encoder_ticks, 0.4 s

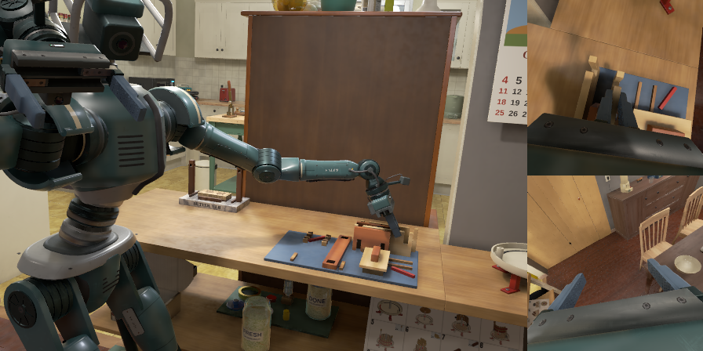R joints 72 107 -20 141 -97 88 61, 325 -408 1271, 80 -34 -50, -40 -91 -2, 110. L joints 54 37 -18 40 -135 65 -18, 652 515 880, 50 1 -87, 2 -100 0, 12. Torso joints 414. Base. Camera 686 -831 1324, -32 92 -22, 94 34 5
2863,3270,1825,3653,941,3050,2738,110,2664,2466,1849,2499,508,2788,1838,12,414,0,0,2048

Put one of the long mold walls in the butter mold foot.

2864,3271,1823,3654,942,3049,2738,110,2667,2475,1847,2523,509,2810,1851,0,414,0,0,2048
